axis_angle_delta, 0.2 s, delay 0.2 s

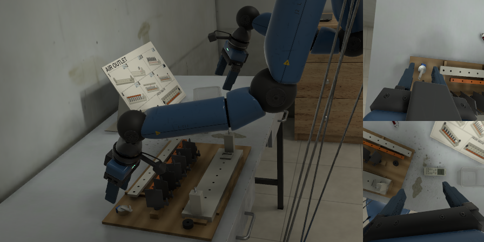R 408 -225 217, 42 -1 -91, 48 -85 23, 94. L 564 299 83, 42 -10 -90, -7 -99 8, 46. Base. Camera 40 1060 645, 36 -85 -39, -93 -34 -10

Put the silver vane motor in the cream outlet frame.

left position: 0.2 -0.5 -1.8; rotation: 0.41 -0.14 -0.90 10.9
base: 0.0 0.0 0.0
